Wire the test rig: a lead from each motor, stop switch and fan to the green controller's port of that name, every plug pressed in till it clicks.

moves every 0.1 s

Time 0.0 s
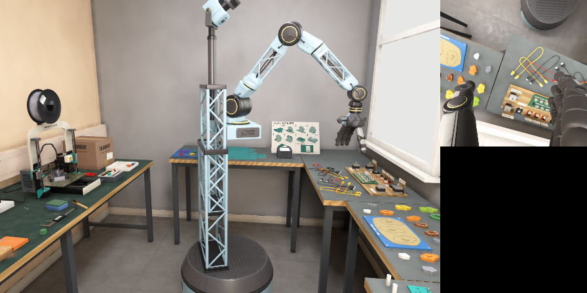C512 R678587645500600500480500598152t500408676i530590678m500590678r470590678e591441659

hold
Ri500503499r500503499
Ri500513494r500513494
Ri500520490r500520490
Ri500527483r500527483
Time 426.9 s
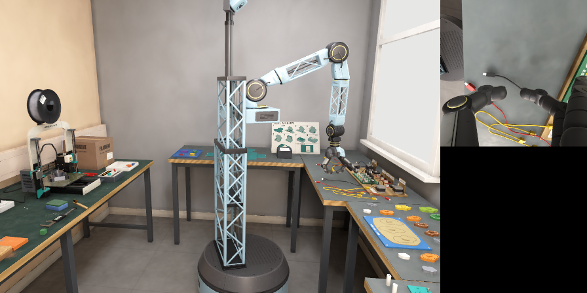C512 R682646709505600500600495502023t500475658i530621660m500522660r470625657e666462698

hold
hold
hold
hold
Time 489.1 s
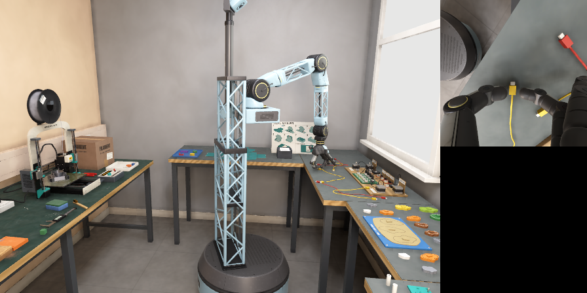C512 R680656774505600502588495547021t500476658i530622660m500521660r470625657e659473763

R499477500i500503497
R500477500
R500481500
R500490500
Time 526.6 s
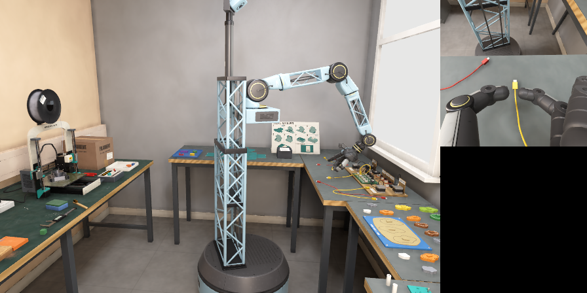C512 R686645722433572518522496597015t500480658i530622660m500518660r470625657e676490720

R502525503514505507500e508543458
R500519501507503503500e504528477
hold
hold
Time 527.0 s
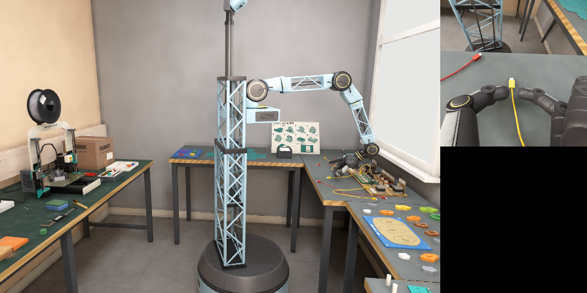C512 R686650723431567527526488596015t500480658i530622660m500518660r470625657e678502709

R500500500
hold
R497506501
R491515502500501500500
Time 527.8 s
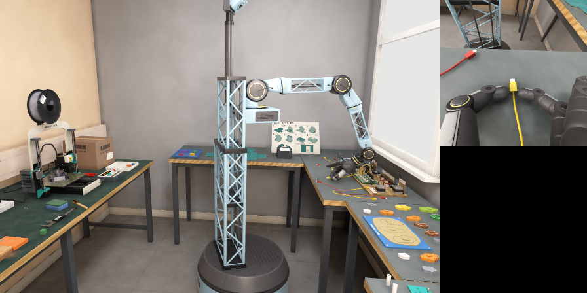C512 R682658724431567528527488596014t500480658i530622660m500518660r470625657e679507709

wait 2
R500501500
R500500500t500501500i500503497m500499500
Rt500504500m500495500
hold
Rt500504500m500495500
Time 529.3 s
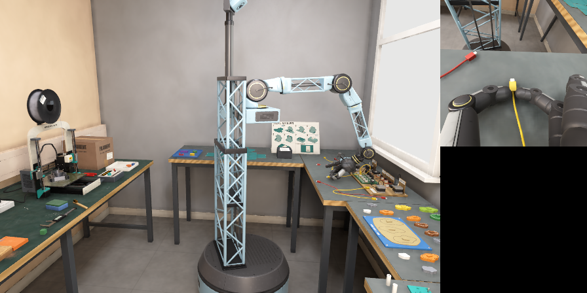C512 R682656724432567528527488595007t500483658i530614666m500513660r470618662e679505708

R501483500t500507496i500503497m500489494r500496503
R500488500i500502499m500488494r500495504
Rt500508496i500500499m500487493r500493505
Rt500509495i500499501r500493505
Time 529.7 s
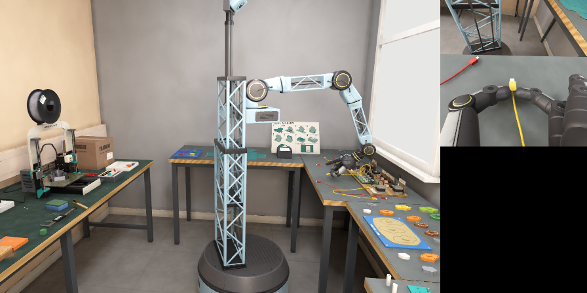C512 R682652724432567528527488596006t500483658i530613667m500513660r470612667e678501708

Ri500495503m500486492r500494504
R501498500i500492505r500494504
R504487500498500498500i500496502r500495503
R508474500496499496500e495468514
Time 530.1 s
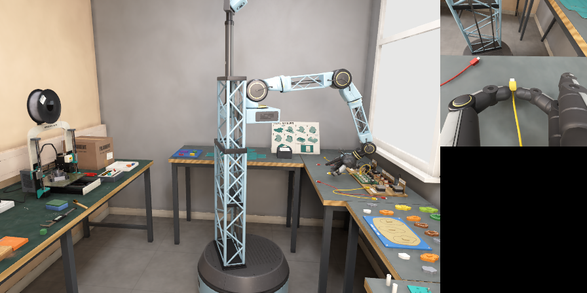C512 R683649724433569527527489596006t500483658i530602674m500513661r470605672e678499709

R510463500493498491500t500510494i500506496m500484491r500497502e491451529
R512459501489497488500r500497502
R515457500487496485500t500512493m500482489
R517457498486495483500m500481488r500500499
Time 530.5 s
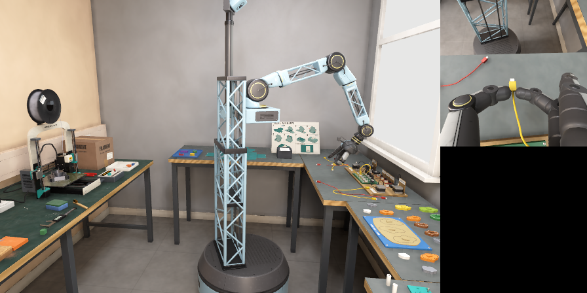C512 R690632723447584512521500598006t500483658i530603673m500513661r470602674e672475722

R521457496485495481500t500513492i500506496m500480487r500502498
R526458495484494479500i500507495m500479487r500502499
R532460493484494477500t500514491i500508495r500498501e465455545
R537465490486494476500m500478486r500498501e467465543
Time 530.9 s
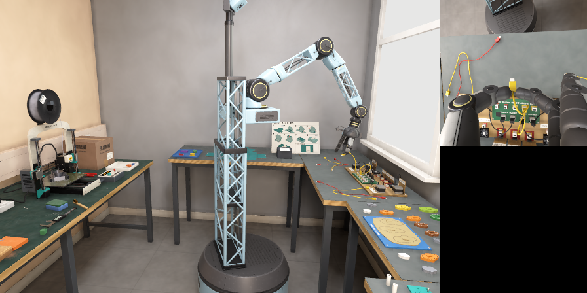C512 R703614720477597489516515598006t500483658i530607671m500513661r470602673e658452738

R540470488488494476500t500515491m500477485r500500499
R543476486490495476500r500500499
R546482483492495475500t500516490m500476484r500499500
R547491481495495476500
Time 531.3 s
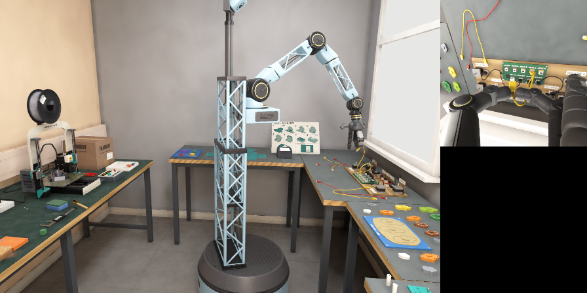C512 R722605714512597477516521597006t500484659i530611668m500513661r470601673e649444749

R547500479498495477500m500475483r500498501
R545511477501495478500t500517489i500499500m500474482
R540520477503494479500
R533526479504494482500t500518488i500499500m500473481r500498501
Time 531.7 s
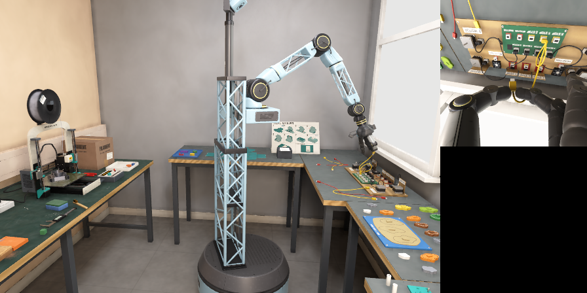C512 R741610705542589481514514598006t500484659i530609669m500513661r470600673e655447740

R527528481506495484500i500494503m500472480r500497502e525523451
R525533482508495485500i500492505e526530451
R526539483509494485500t500519487i500492505m500471479r500497501e528541451
R524546483510494486500i500493504r500498501e528551448
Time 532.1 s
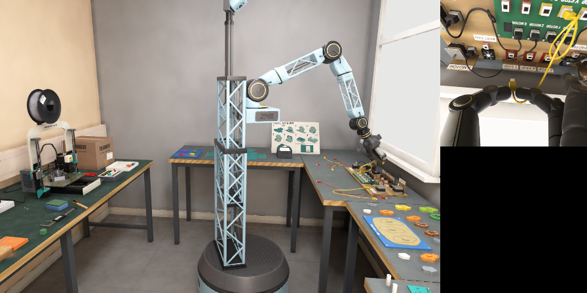C512 R752624699560580494509501600006t500484659i530601674m500513661r470596675e666460721

R518551486510494487500e525556446
R511549491508495490500
R504541496505498495500
R500529499
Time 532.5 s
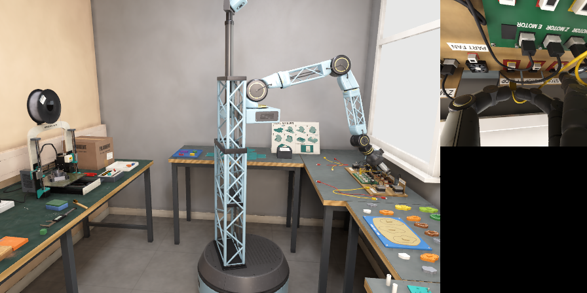C512 R757642696568573504504491599006t500484659i530598675m500513661r470596676e674480706

R499514500t500519488i500498500m500471480r500498501
Rt500515490i500497501m500476484r500496502
Rt500512493i500494502m500481489r500494503
R500501500t500510494i500494502m500484491r500496501
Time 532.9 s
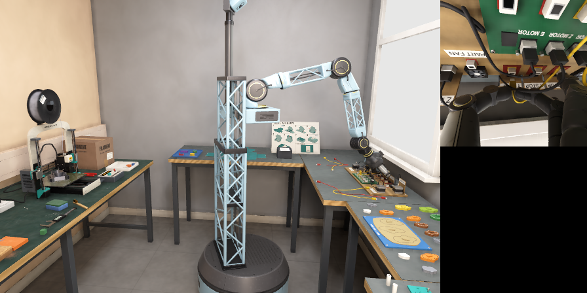C512 R757644696568573505504490599006t500484659i530593677m500513661r470591678e675484705

Ri500497501r500499500
Ri500501500r500502499
R499504500
R499508500499501499500i500502499r500503499
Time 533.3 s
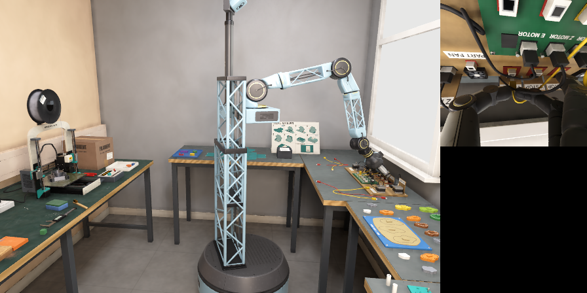C512 R757646695568573504504490599006t500484659i530593677m500513661r470592677e675484705

hold
hold
hold
R499500500
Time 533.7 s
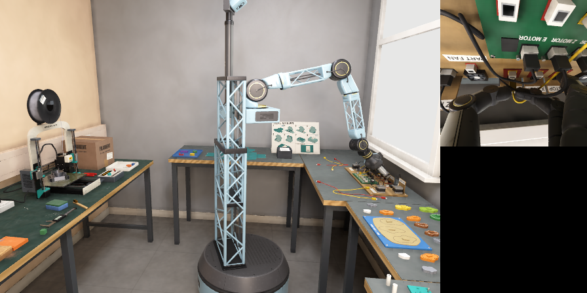C512 R756647695569572503504491600006t500484659i530594676m500513661r470594677e675486707

hold
R500501500
R500501500
R500502500
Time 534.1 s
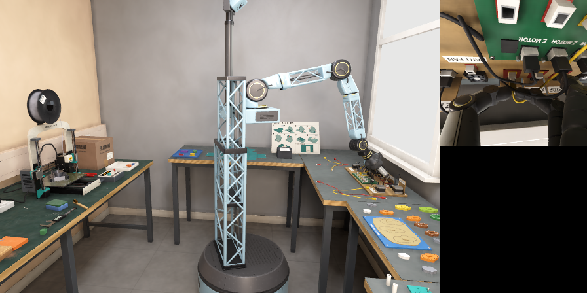C512 R756647696569572504504491600006t500484659i530594676m500513661r470594677e676486707

hold
R499502500
R499503500
R500503500t500511494m500482490
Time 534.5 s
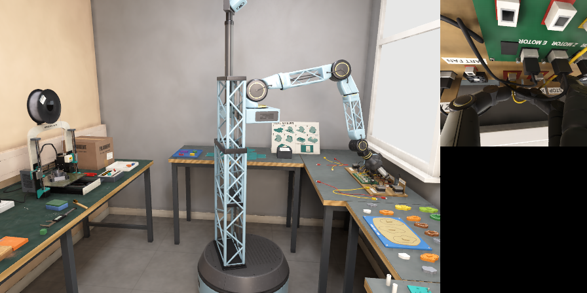C512 R756648696569572503504491600006t500484659i530594676m500513661r470594677e676487707

Rt500513492i500501500m500480487r500501499
Rt500514491m500477485
Rt500516490m500474483
Rt500519488m500471480
Rt500520487m500470478
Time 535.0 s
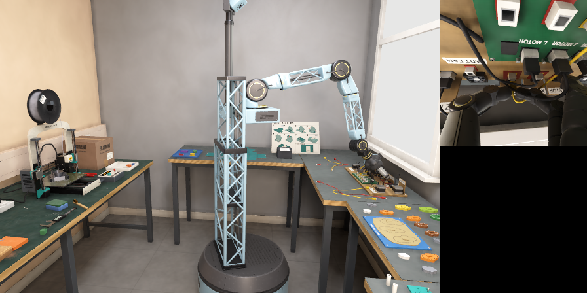C512 R756648695569572503504491600006t500484659i530595676m500513661r470594676e676487707

R500502499
hold
R500504500
hold
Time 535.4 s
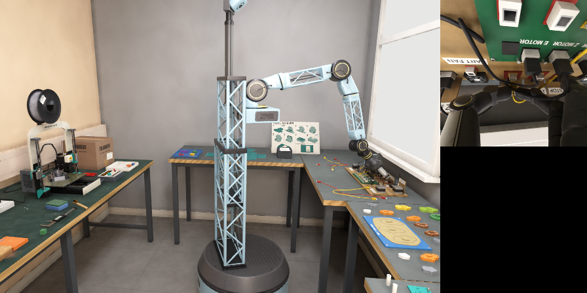C512 R756648695569572503504491600006t500484659i530595676m500513661r470595676e676487707

hold
R500504500
R499505500
hold
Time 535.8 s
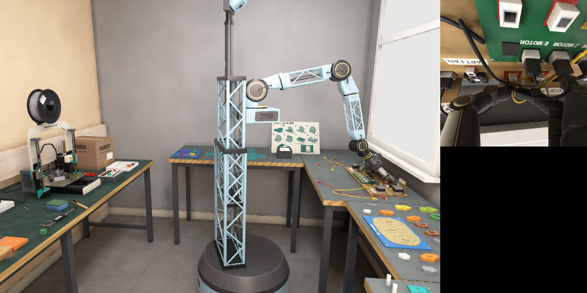C512 R756648695569572504504491600006t500484659i530595676m500513661r470595676e676487707

R500505500500500501500
hold
hold
R500501500t500518488i500499500m500471480
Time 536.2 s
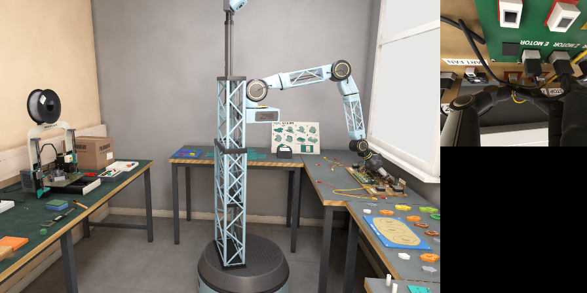C512 R756648695569572504504491600006t500484659i530595676m500513661r470595676e676487706

R501499500t500516489m500474482
Rt500512492i500507497m500480487r500507497
Rt500504496i500520489m500492495r500520489
R500499500t500498499i500522486m500502499r500523486
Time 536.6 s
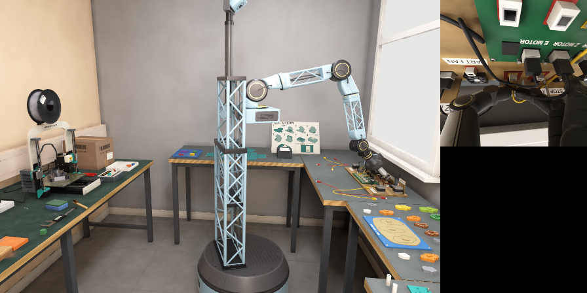C512 R756648695569573504504491600006t500484659i530607670m500513661r470607670e676487706

Ri500522484m500503499r500521485
Rt500498499i500513490m500504499r500513490
Rm500502500
Rt500499500i500503498
R500499500
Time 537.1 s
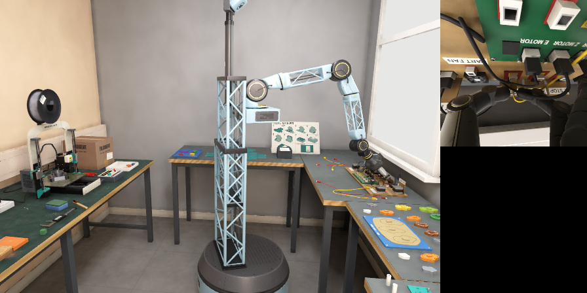C512 R756648695569573503504491600011t500482657i530624657m500516660r470624657e676487707

R501495500499502497500
R502491501497504495500
R504492502494505497500
R507495502492506501500
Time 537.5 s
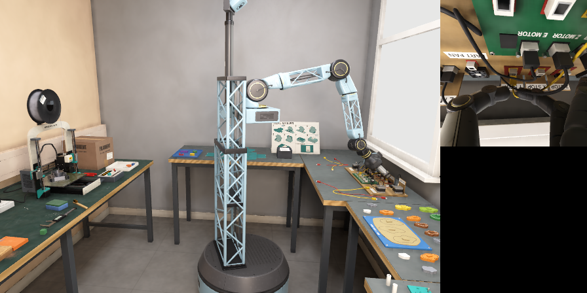C512 R757645695572570498508495600011t500482658i530625657m500516660r470625657e676486714

R505499501495505502500
hold
hold
Rt500502500m500498500
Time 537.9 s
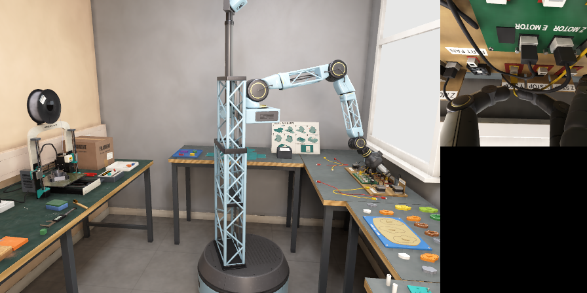C512 R759645695570571491513499599011t500482658i530625657m500516660r470625657e675487721

Rt500505500m500495500
hold
Rt500504500m500495500
Rt500504500m500495500
